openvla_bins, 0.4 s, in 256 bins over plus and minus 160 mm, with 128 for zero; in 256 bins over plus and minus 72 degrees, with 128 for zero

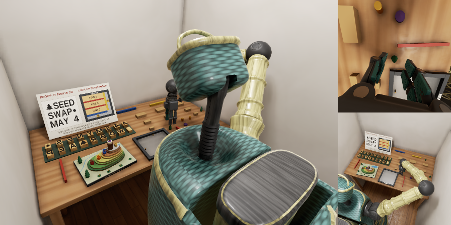R 11 47 1271, -5 87 48, 35 47 -81, 48. Base. Camera 740, 5 -87 -49

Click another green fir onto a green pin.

128 137 134 128 128 128 63 128 128 128
